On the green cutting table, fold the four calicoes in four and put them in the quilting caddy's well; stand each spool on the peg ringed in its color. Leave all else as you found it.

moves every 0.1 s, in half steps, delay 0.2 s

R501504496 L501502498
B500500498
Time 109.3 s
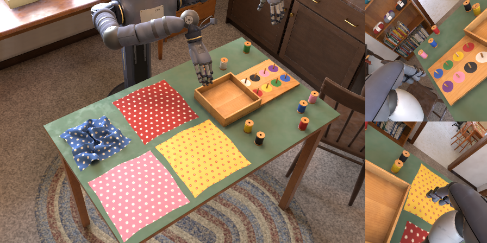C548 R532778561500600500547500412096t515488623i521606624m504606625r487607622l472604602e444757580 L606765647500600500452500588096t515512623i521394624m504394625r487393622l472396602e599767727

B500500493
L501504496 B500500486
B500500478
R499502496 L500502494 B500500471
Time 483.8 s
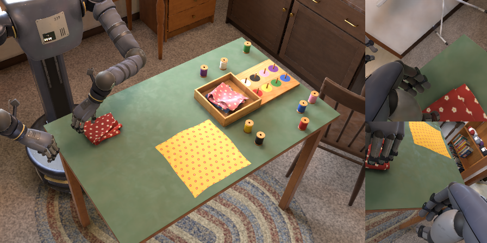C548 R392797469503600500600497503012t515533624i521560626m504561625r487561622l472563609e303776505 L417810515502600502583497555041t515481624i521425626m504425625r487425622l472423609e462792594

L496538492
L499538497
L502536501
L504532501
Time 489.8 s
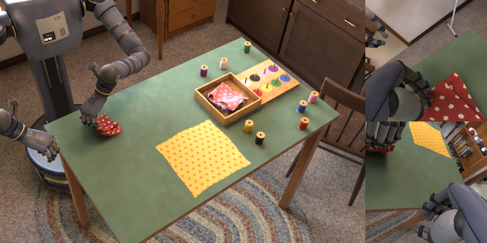C548 R392798469503600500600497503012t515533624i521560626m504561625r487561622l472563609e303776505 L424806519503600503572496569000t516453621i521440625m505441624r487445622l472444609e466793599

L533448526500478500500
L538450532502480501500
L543454536502480501500
L545458536500478500500
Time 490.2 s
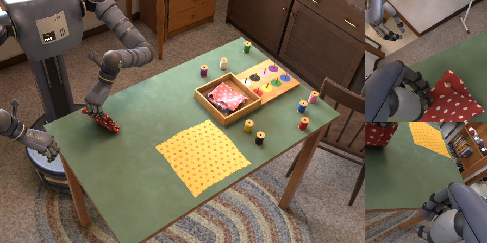C548 R392798469503600500600497503012t515533624i521560626m504561625r487561622l472563609e303776505 L429797523503600503562496579000t516453621i521440625m505441624r487445622l472444609e471789602

L548462540500478500500
L549466542502478501500
L548470544502480501500
L550474545500480500500
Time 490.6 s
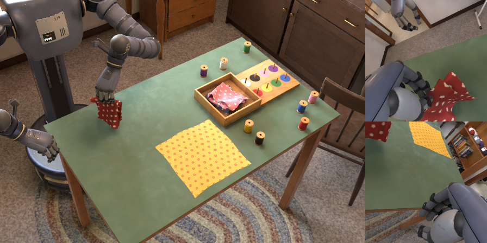C548 R392798469503600500600497503012t515533624i521560626m504561625r487561622l472563609e303776505 L439786532502600503547496588000t516453621i521440625m505441624r487445622l472444609e477786608

L552478545500478500500
L554480546502478501500
L554482546502480501500e537468557
L553486548503480499500e537464564
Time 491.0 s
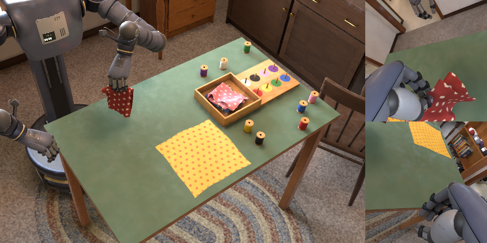C548 R392798469503600500600497503012t515533624i521560626m504561625r487561622l472563609e303776505 L450779541501600504532496595000t516453621i521440625m505441624r487445622l472444609e483784616

L553488548501478498500e528476560
L553488548500478500500
L555490549502478501500
R500502500 L555492549502480501500
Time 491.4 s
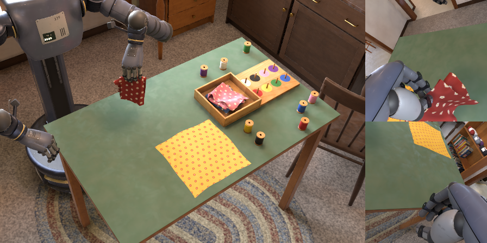C548 R392797469503600500600497503012t515533624i521560626m504561625r487561622l472563609e303776505 L461776552501600504517496598000t516453621i521440625m505441624r487445622l472444609e489779629

L555494549500480500500
L555496549500478500500
L555498549500478500500
L553498548500478500500
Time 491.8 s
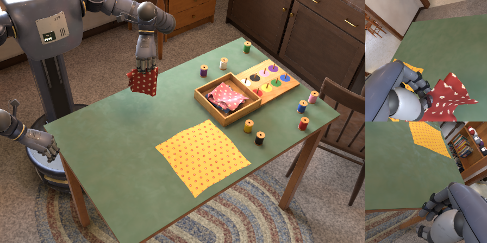C548 R392798469503600500600497503012t515533624i521560626m504561625r487561622l472563609e303776505 L472773562500600504501496600000t516453621i521440625m505441624r487445622l472444609e492777641

L553498548502478501500
L555498550503480499500
L555500550501480498500
L555500550500478500500
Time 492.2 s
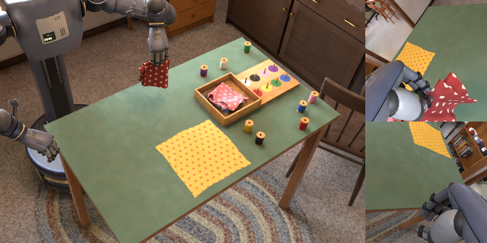C548 R392798469503600500600497503012t515533624i521560626m504561625r487561622l472563609e303776505 L484772572498600504485495599000t516453621i521440625m505441624r487445622l472444609e493775655

L555500549500478500500
L555500549500478500500
L555502550502478501500
L555502550503478499500
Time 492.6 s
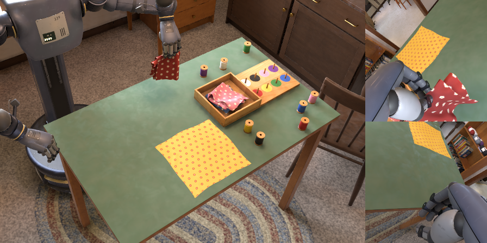C548 R392798469503600500600497503012t515533624i521560626m504561625r487561622l472563609e303776505 L494772582498600504472495596000t516453621i521440625m505441624r487445622l472444609e492771668

L555504550501480498500
L553504550500480500500e483470556
L553504550500478500500e483476545
L555504549500478500500e483478538
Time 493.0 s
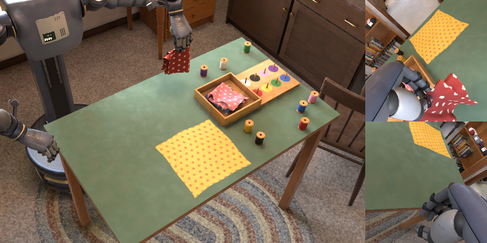C548 R392798469503600500600497503012t515533624i521560626m504561625r487561622l472563609e303776505 L507772594498600505455495589000t516453621i521440625m505441624r487445622l472444609e488766680

L551504547501484498500e485486531
L548504544501490498500e490510518
L543504540e492518510
L538504536500498500500
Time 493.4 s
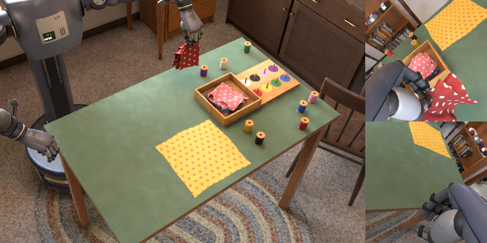C548 R392797469503600500600497503012t515533624i521560626m504561625r487561622l472563609e303776505 L517772603497600504444495582000t516452620i521440625m505441624r487445622l472444609e485762689

L530504529
L525504526
L521504520
L514504513
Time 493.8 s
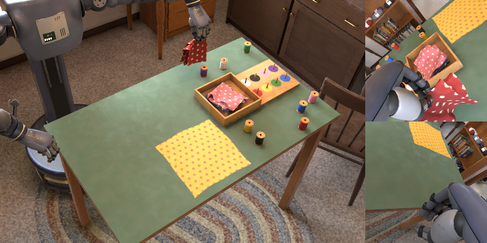C548 R392798469503600500600497503012t515533624i521560626m504561625r487561622l472563609e303776505 L526772612497600503441495581000t516452620i521440625m505441624r487445622l472444609e484767689

L508502507
hold
hold
hold
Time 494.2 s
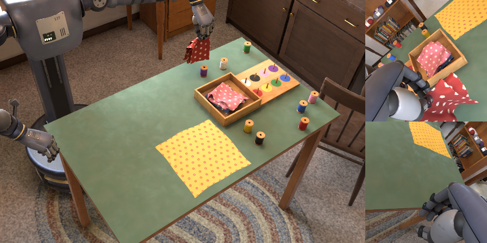C548 R392798469503600500600497503012t515533624i521560626m504561625r487561622l472563609e303776505 L529773615497600504441495581000t516452620i521440625m505441624r487445622l472444609e483768689

hold
hold
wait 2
B504500500
B516500500
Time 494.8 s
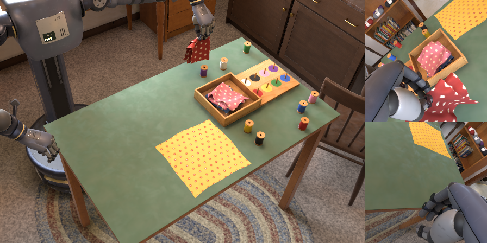C548 R392798469503600500600497503012t515533624i521560626m504561625r487561622l472563609e303776505 L529772615497600504441495581000t516452620i521440625m505441624r487445622l472444609e483768689

L501504498 B532500500
B545500499
B551500499
L508508496501500503500 B551500499
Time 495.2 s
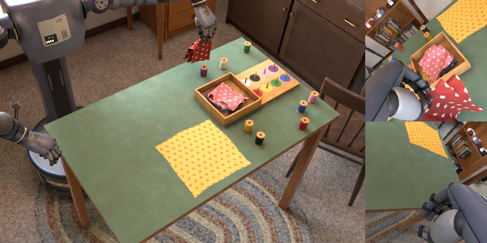C548 R397797463504600500600496502012t515533624i521560626m504561625r487561622l472563609e307776500 L533771608498600503441496581000t516452621i521440625m505441624r487445622l472444609e487768684

B544500500
B531500500
B515500500
hold
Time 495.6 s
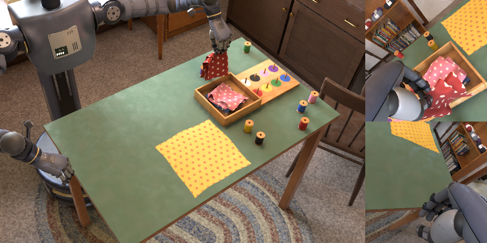C548 R410798445503600500600497502012t515533624i521560626m504561625r487561622l472563609e319776483 L547773590496600504441494581000t516452620i521440625m505441624r487445622l472444609e500768667

hold
hold
hold
hold
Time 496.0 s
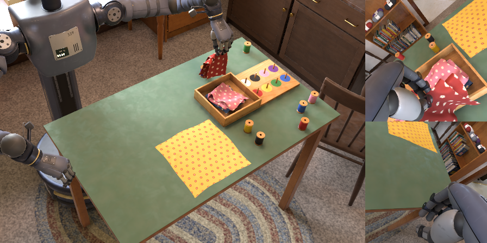C548 R410797445503600500600497502012t515533624i521560626m504561625r487561622l472563609e322776480 L547772590497600504441495581000t516452621i521440625m505441624r487445622l472444609e502767664

hold
hold
hold
hold
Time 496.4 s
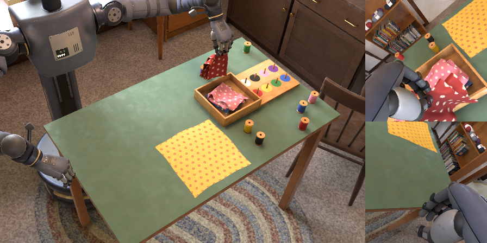C548 R411798444503600500600497502012t515533624i521560626m504561625r487561622l472563609e322776480 L548773589496600504441494581000t516452620i521440625m505441624r487445622l472444609e502768664

hold
hold
hold
hold
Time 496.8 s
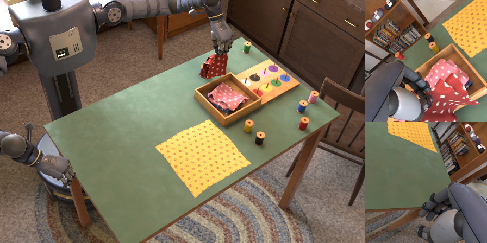C548 R410798444503600500600497502012t515533624i521560626m504561625r487561622l472563609e322776480 L548772589496600504441495581000t516452621i521440625m505441624r487445622l472444609e502768664

hold
hold
hold
hold
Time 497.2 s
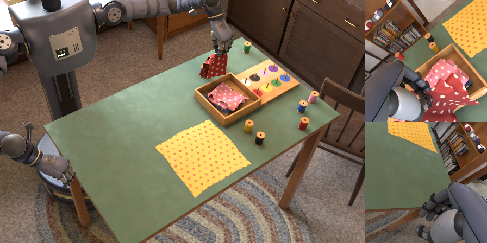C548 R410798444503600500600497502012t515533624i521560626m504561625r487561622l472563609e322776480 L547772589496600504441495581000t516452620i521440625m505441624r487445622l472444609e502768664

hold
hold
hold
hold
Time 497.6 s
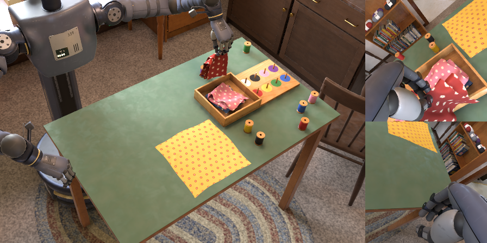C548 R410798444503600500600497502012t515533624i521560626m504561625r487561622l472563609e322776480 L547772589496600504441495581000t516452621i521440625m505441624r487445622l472444609e502768664

hold
hold
hold
hold
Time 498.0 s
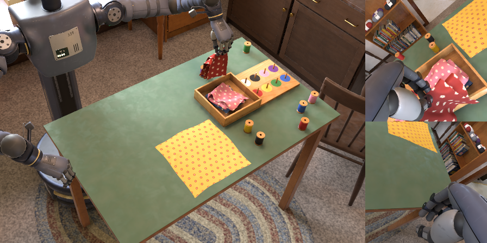C548 R410798444503600500600497502012t515533624i521560626m504561625r487561622l472563609e322776480 L547772589496600504441495581000t516452620i521440625m505441624r487445622l472444609e502768664

L503512497502500501500
L508522494504500501500
L511532493504500501500
L513538494504500501500
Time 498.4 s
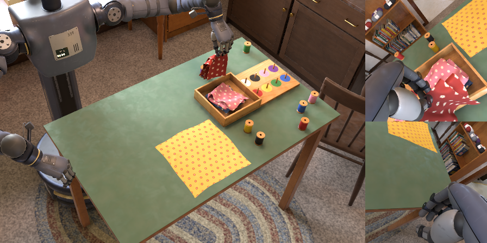C548 R410797444503600500600497502012t515533624i521560626m504561625r487561622l472563609e322776480 L548774589496600505441494581000t516452621i521440625m505441624r487445622l472444609e502767664

L514542490503500503500
L518542485503500503500
L520544479503500503500
L523544476504500501500
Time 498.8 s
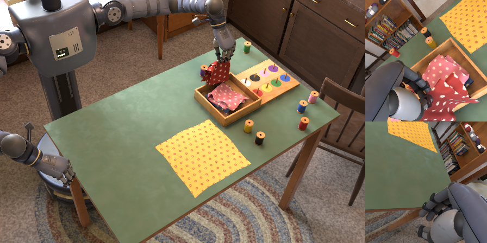C548 R410797444503600500600497502012t515533624i521560626m504561625r487561622l472563609e322776480 L551781587494600508442490581000t516452621i521440625m505441624r487445622l472444609e502767664

L524542472504500501500
L526540467504500501500
L525540464503500503500
L526538462503500503500
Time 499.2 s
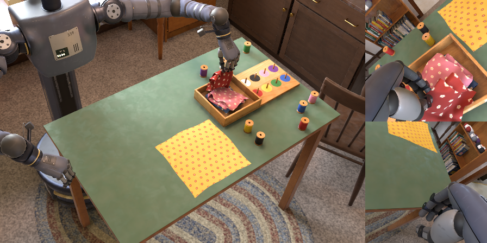C548 R410797444503600500600497502012t515533624i521560626m504561625r487561622l472563609e322776480 L556790582492599511442487580000t516452621i521440625m505441624r487445622l472444609e505768659

L526536462504500501500
L525534464504500501500
L525532464504500501500
L525530464504498501500
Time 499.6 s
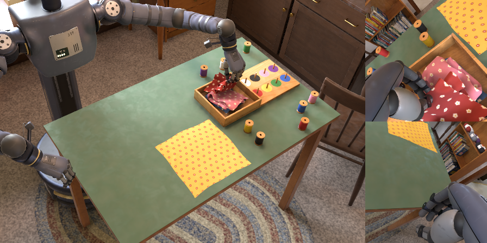C548 R410798444503600500600497502012t515533624i521560626m504561625r487561622l472563609e322776480 L561798574490599514442483580000t516452621i521440625m505441624r487445622l472444609e508775647

L522530465504500501500
L522528467504500501500
L521526469
L520526471
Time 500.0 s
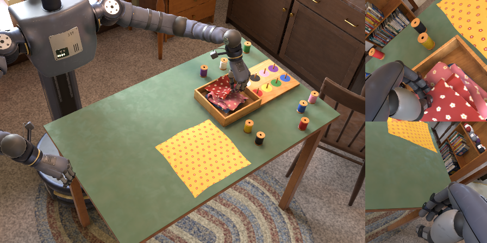C548 R410798444503600500600497502012t515533624i521560626m504561625r487561622l472563609e321776480 L567804567488598517443479579000t516452621i521440625m505441624r487445622l472444609e510778635

L519524475
L516520478
L513516481
L512514485
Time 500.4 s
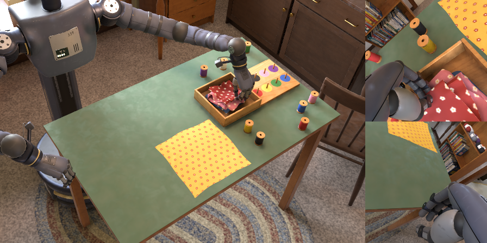C548 R410798444503600500600497502012t515533624i521560626m504561625r487561622l472563609e321776480 L571809561488598517442479579000t516452621i521440625m505441624r487445622l472444609e510779626

L508512488
L505508491
hold
hold
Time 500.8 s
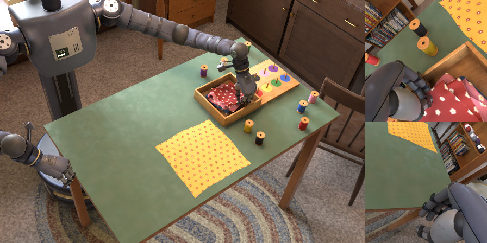C548 R410798444503600500600497502012t515533624i521560626m504561625r487561622l472563609e322776480 L573811558488598517442479579000t516452621i521440625m505441624r487445622l472444609e510779622

hold
hold
R507502504502504501500 L500504500t502484492i500515494m500505498r500499500l500499500
R514502507502508501500 L500508500t501498498i500507497m499501499r500495500l500495500
R524502510502510501500 Lt499513503i500498500m499495501r500492500l499491500
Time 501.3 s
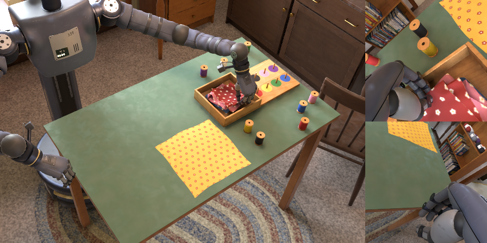C548 R410798444503600500600497502012t515533624i521560626m504561625r487561622l472563609e322776480 L573811557488598517442479579000t516452621i521440625m505441624r487445622l472444609e510779621

R531500515502510501500 Lt499519504i499495500m500494501r500492499l499490500
R538500519502510501500 Lt499519504i500493501m500494501r500493500l501493500
R545502522504508501500 L500500500t500510501
R552502526504508501500 L500496500498500499500t500503500i500499500
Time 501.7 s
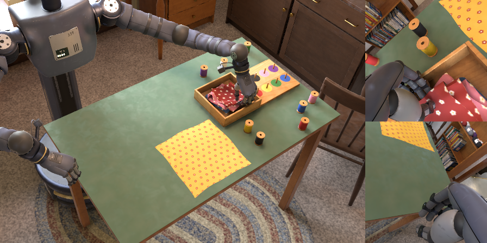C548 R415797447503600502600497496012t515533624i521560626m504561625r487561622l472563609e324777480 L573812557488598517442479579010t515463623i521439625m504437625r487438622l471435609e510779621

R560502529501510503500 L503492499496500499500
R563502532501510503500 L503488497495500496500t500499500
R563502532502510501500 L504484495493500496500
R563504532502510501500 L504480495489500494500
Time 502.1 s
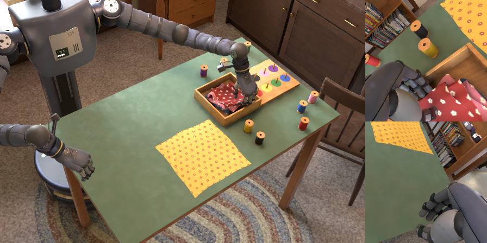C548 R428797453501600504599499488012t515533624i521560626m504561625r487561622l472563609e332778478 L574811557489598515442481579023t515473624i521435625m504434625r487434622l473432609e510779622

R563504532502510501500 L504476493488500492500
R563504532504510501500 L504472493490500492500
R563504532502510501500 L504472493493500496500t500496500i500504500m500504500r500505500l500504500
R563506532502508501500 L501474492494504498500i500505500m500505500l500505500
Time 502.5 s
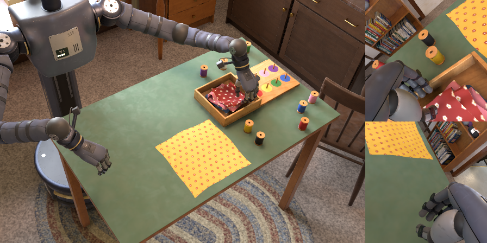C548 R441798460500600506598501481012t515533624i521560626m504561625r487561622l472563609e343778478 L575806555494599508441490580022t515472624i521435625m504434625r487434622l473432609e510779624

R563506532502508501500 L493478489497508501500t500496500m500505500
R563506532502510501500 L483480482499510502500t500494498i500504499m500502499
R563506532502510501500e554488508 L473484474499510502500t500499500i500501500m500501500
R563506532502510501500 L465488467499512502500t500495499i500503499m500502500
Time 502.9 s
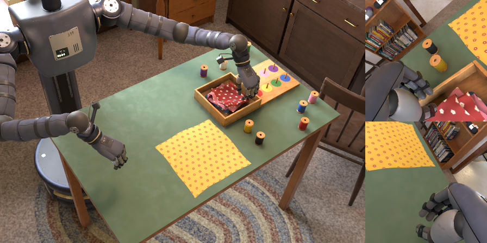C548 R455799467500600508597502474012t515533624i521560626m504561625r487561622l472563609e356778479 L574800553495600505444493583013t515468624i521439625m504439625r487439622l473437609e511778623

R563506532502510501500 L464490464499512504500t501490497i500506498m500503499
R562508534504510501500 L464496464499510504500t500501501i500499500m500499500
R561508532502510501500 L466500465497510503500m500499500
R561510532502510501500 L464504464499510504500t499507502
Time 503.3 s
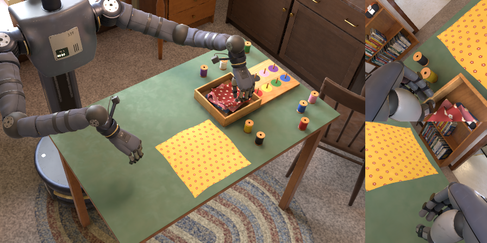C548 R468800474499600510594504467012t515533624i521560626m504561625r487561622l472563609e368777482 L567797546494600505451492587002t516460622i521444624m504442624r487439622l473437609e511777620

R563510532502508501500 L464504464499510502500
R563510532502508501500 L464506464499510502500
R560510533502510501500 L464508464499510504500
R560510533502510501500 L466510465499510504500
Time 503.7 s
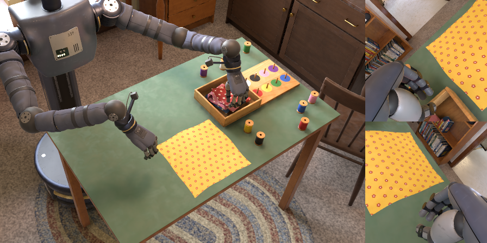C548 R482801481499599512592506461012t515533624i521560626m504561625r487561622l472563609e381775488 L560797538493600505458493590011t515466624i521440625m504440625r487439622l473437609e510779616

R560510533503510499500 L466512465497510503500
R554510529503508499500e547472529 L465514467497510501500
R547510524e540466524 L465516467499510502500
R540506520500502500500e533464522 L465518467499510502500
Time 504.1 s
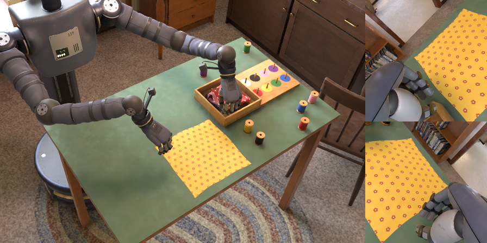C548 R494803488499599514589507455012t515533624i521560626m504561625r487561622l472563609e393773495 L552799531490599504465493593012t515467624i521440625m504440625r487439622l473437609e509781612

R532506517e527470520 L469522468499510504500
R525506513e522474516 L475520474499510504500
R518506510e515480512 L482516483499510502500
Re509490505 L490510492
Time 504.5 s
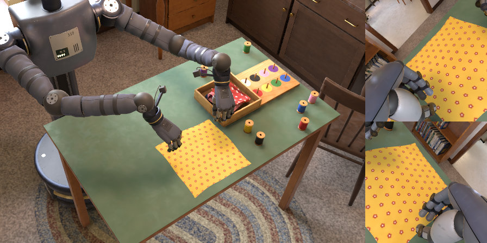C548 R502804492499599514588508454012t515533624i521560626m504561625r487561622l472563609e401766501 L545803524489599504472493596012t515467624i521440625m504440625r487439622l473437609e507783608

hold
R500500500
hold
R502502501 L500502500
R502508501 L500508500499502502500
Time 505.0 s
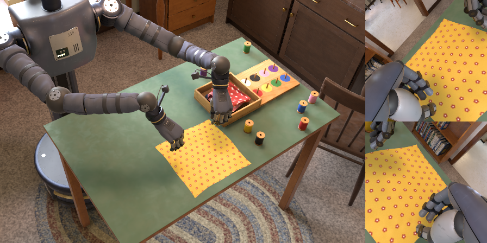C548 R504805493499599514588507453012t515533624i521560626m504561625r487561622l472563609e403764502 L544805522489599504476493597012t515467624i521440625m504440625r487439622l473437609e506784607

R501516503499500502500e505496504 L500516500501502503500
R503526503501500503500e509490505 L500526500503502503500
R506530502501500503500e508486507 L500532500
R506534502501502503500e509492510 L500534500502502501500
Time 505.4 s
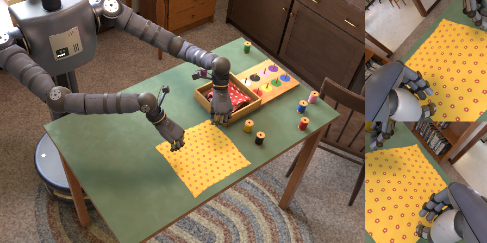C548 R504806494499599514588508453012t515533624i521560626m504561625r487561622l472563609e403764503 L544806522488599504477493597012t515467624i521440625m504440625r487439622l473437609e506784607

R505534504e509496510 L503534499504502501500
R503534503501500503500e509500511 L503534499
R504534501e511500512 L501534498502502501500
R504536501501500503500 L498536499502502501500
